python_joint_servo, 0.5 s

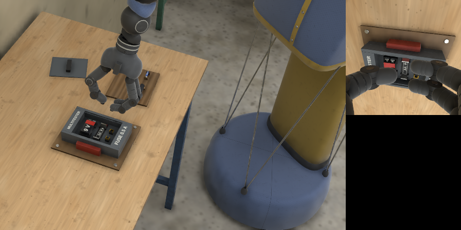R joints 112 18 -114 103 -62 -1 43, 827 39 92, 32 10 -94, -64 76 -14, 17, tips 0 -20 159, 15 19 160, -15 18 160. Torso joints 587. Base. Camera 1355 1004 1243, -42 -54 -73, -85 52 10
arm.servo_j([1.959, 0.321, -1.984, 1.789, -1.077, -0.020, 0.744])
arm.gripper.move(0.017)
arm.move_thumb(0.000, -0.020, 0.159)
arm.move_index(0.015, 0.019, 0.160)
arm.move_middle(-0.015, 0.018, 0.160)
torso.move(0.587)
base.move(0.000, 0.000, 0.000)

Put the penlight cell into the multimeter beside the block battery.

arm.servo_j([2.005, 0.442, -1.984, 2.080, -1.103, -0.088, 0.849])
